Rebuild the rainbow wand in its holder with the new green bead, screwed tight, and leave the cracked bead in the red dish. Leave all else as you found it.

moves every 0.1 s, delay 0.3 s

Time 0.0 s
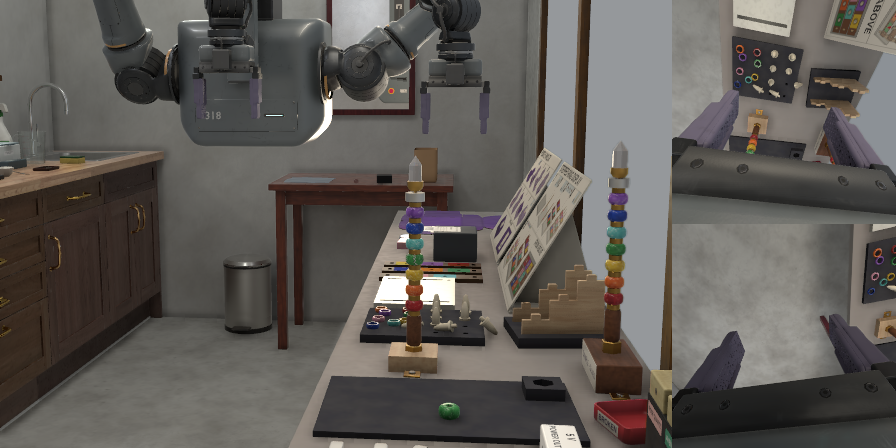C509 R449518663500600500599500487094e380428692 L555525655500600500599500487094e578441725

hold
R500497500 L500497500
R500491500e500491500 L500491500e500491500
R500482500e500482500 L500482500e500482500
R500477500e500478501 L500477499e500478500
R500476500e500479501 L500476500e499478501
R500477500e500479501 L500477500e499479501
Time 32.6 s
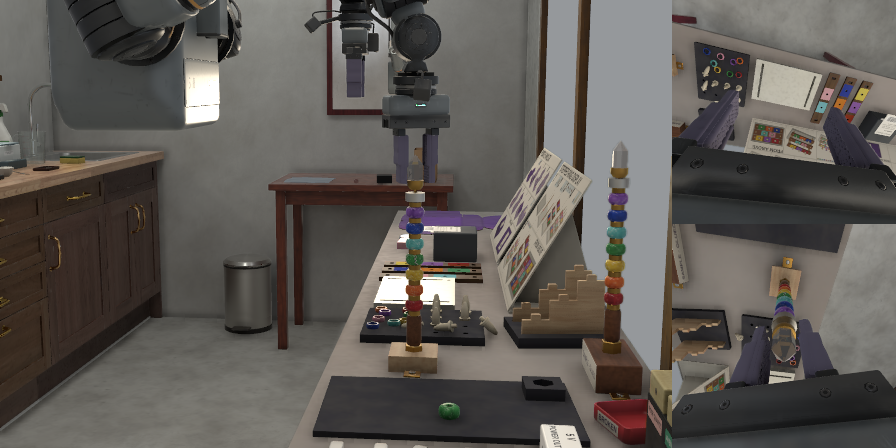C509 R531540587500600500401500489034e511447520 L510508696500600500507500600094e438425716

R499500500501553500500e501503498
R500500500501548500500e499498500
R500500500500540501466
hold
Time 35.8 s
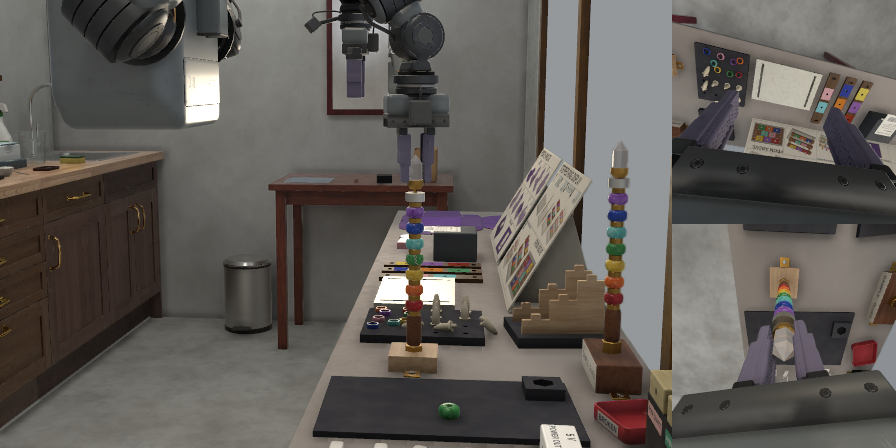C509 R531540587500600500598500521023e497424535 L510509696500600500507500600094e438425716

R500501500500447499500
R500501500500453499500
R500501500500463499510
R500501500500479499500
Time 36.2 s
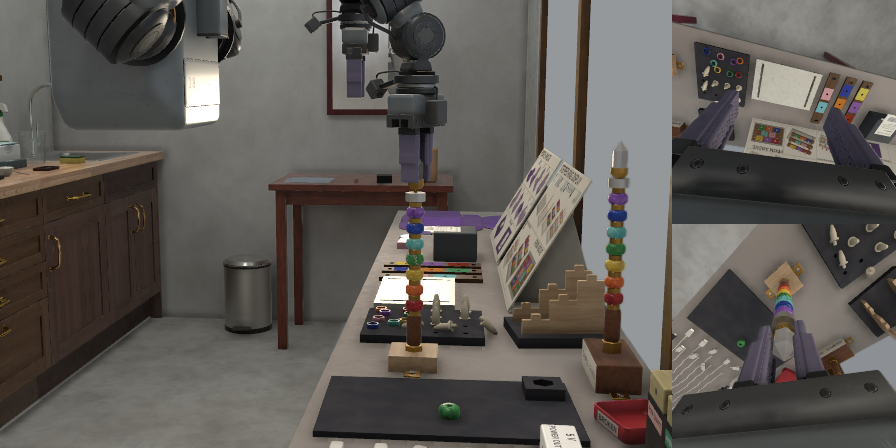C509 R532540587500600500550500587023e495423537 L510509696500600500507500600094e438425716

R500501501500493500500
hold
R500501500
hold
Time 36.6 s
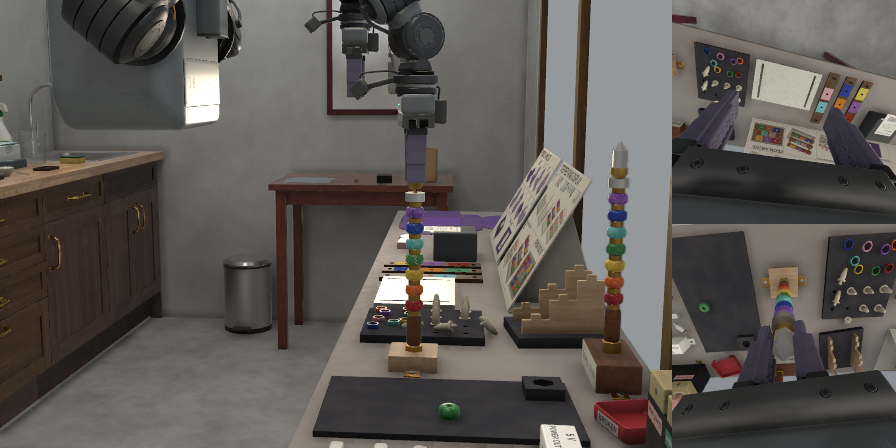C509 R531540587500600500497500600023e492420541 L510509696500600500507500600094e438425716

hold
hold
R500500500500518500500
R500500500500536500500
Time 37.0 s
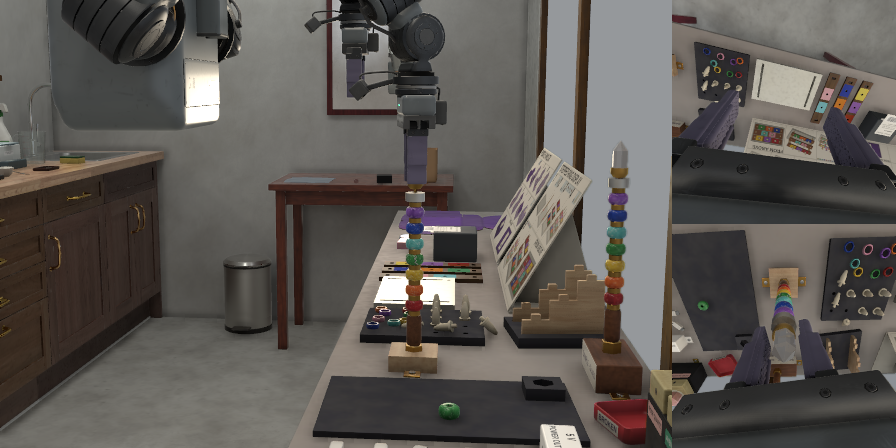C509 R531540587500600500496500600033e492420541 L510509696500600500507500600094e438425716

R500500500500546500500
R500500500500551500500
R500500500500554500500
R500500501500554500500e509509489
